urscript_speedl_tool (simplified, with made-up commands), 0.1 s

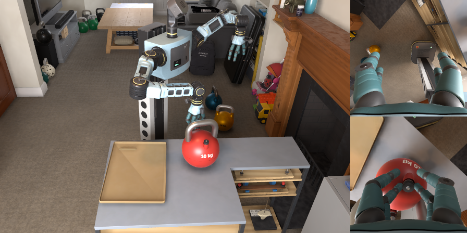R 131 959 1355, 0 100 -1, 77 0 64, 32, tips 19 -24 131, 19 24 131, -19 19 133, -19 -20 134. L 407 733 1800, 0 100 0, -60 0 -80, 112, tips 19 66 131, 19 -66 131, -19 -66 131, -19 66 131. Base. Camera 1158, 1 56 83, 100 -2 0

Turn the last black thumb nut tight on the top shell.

right: speedl(in_tool([-0.021, -0.001, -0.010, 0.00, 0.00, 0.00]), a=5)
right: rq_move(167)
right: set_thumb([0.000, 0.000, 0.000])
right: set_index([0.000, 0.000, 0.000])
right: set_middle([0.000, 0.019, 0.000])
right: set_ring([0.000, -0.020, 0.000])
left: speedl(in_tool([0.000, 0.000, 0.000, 0.00, 0.00, 0.00]), a=5)
left: rq_move(0)
left: set_thumb([0.000, 0.000, 0.000])
left: set_index([0.000, 0.000, 0.000])
left: set_middle([0.000, 0.000, 0.000])
left: set_ring([0.000, 0.000, 0.000])
set_base([0.000, 0.000, 0.00])
